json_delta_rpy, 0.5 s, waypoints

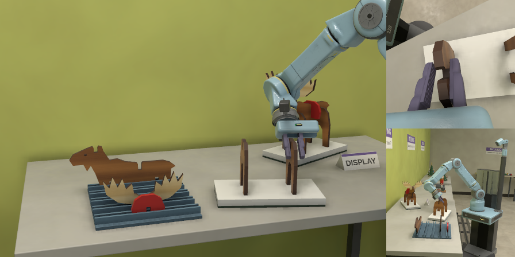R 483 -122 115, -29 64 -71, 91 40 0, 22. Base. Camera 254 1091 478, 36 -90 -24, -93 -37 0

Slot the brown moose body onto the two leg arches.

{"arm": {"position": {"x": 34.2, "y": -26.2, "z": 76.1}, "rotation": {"roll": -0.2, "pitch": -0.1, "yaw": -4.4}}, "base": {"forward": -0.2, "left": -0.1, "turn_left": 0.0}}
